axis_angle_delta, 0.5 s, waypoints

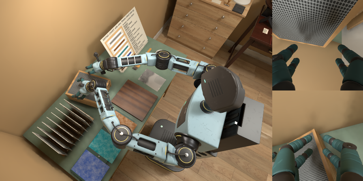R 774 -41 965, 78 12 -62, -17 -91 -39, 24, tips 18 -20 131, 19 20 131, -19 20 131, -19 -20 131. L 751 126 966, 73 11 -67, -28 95 -15, 90, tips 19 53 131, 19 -53 131, -19 -53 131, -19 53 131. Base. Camera 254 384 1853, 17 -42 -89, -89 -45 4

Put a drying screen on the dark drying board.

right position: 0.0 0.0 -3.7; rotation: 0.18 -0.05 0.98 0.7; gripper: 2.4; thumb: 0.0 0.0 0.0; index: 0.0 0.0 0.0; middle: 0.0 0.0 0.0; ring: 0.0 0.0 0.0
left position: -0.2 0.0 -3.6; rotation: 0.37 -0.31 0.88 0.9; gripper: 9.0; thumb: 0.0 0.0 -0.1; index: 0.0 0.0 0.0; middle: 0.0 0.0 0.0; ring: 0.0 0.0 0.0
base: 0.0 0.0 0.0
